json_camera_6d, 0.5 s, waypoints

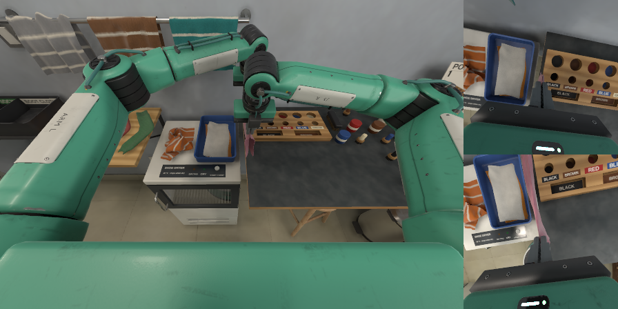R 62 -82 520, 0 41 91, 100 0 0, 3. L 60 -242 644, 0 40 92, 100 0 0, 2. Base. Head 0 52. Camera 1389, 0 -61 -79
{"right": {"position": [0.062, -0.082, 0.520], "rotation": [-0.004, -0.913, 0.409, 1.000, -0.004, 0.000], "gripper": 0.003}, "left": {"position": [0.060, -0.242, 0.644], "rotation": [-0.003, -0.916, 0.401, 1.000, -0.002, 0.005], "gripper": 0.002}, "base": [0.000, 0.000, 0.000], "head": [0.002, 0.906]}

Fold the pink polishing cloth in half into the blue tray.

{"right": {"position": [0.022, -0.106, 0.553], "rotation": [-0.003, -0.944, 0.329, 1.000, -0.004, -0.002], "gripper": 0.006}, "left": {"position": [0.020, -0.268, 0.679], "rotation": [-0.007, -0.947, 0.321, 1.000, -0.006, 0.006], "gripper": 0.000}, "base": [0.000, 0.000, 0.000], "head": [0.003, 0.906]}
